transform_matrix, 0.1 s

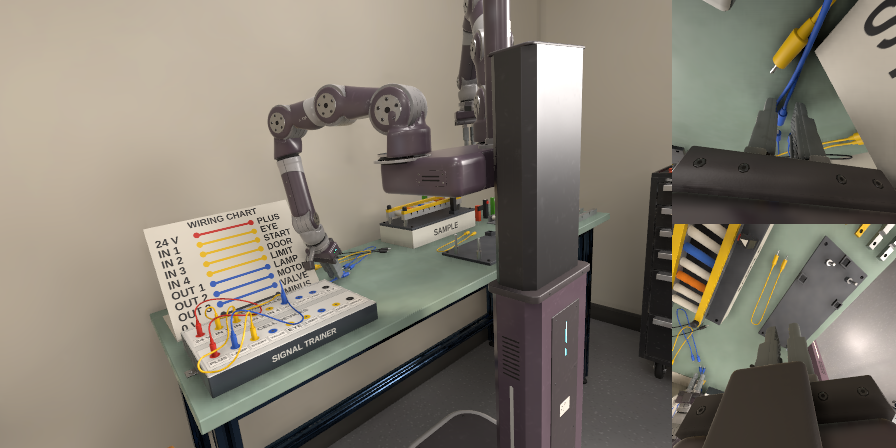R 300 -399 1179, 1 0 -100, -70 -71 0, 13. L 383 202 843, 17 -45 -88, 94 35 0, 19. Base. Camera -532 777 1240, 82 -54 -22, -57 -82 -12
right matrix: 0.711 -0.703 0.007 0.300 -0.703 -0.711 -0.001 -0.399 0.006 -0.005 -1.000 1.179; gripper: 0.013
left matrix: -0.305 0.937 0.169 0.383 0.823 0.349 -0.449 0.202 -0.479 0.002 -0.878 0.843; gripper: 0.019
base: 0.000 0.000 0.000

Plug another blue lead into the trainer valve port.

right matrix: 0.711 -0.703 0.009 0.300 -0.703 -0.711 0.000 -0.399 0.006 -0.006 -1.000 1.179
left matrix: -0.306 0.937 0.169 0.383 0.822 0.349 -0.449 0.202 -0.480 0.002 -0.877 0.842
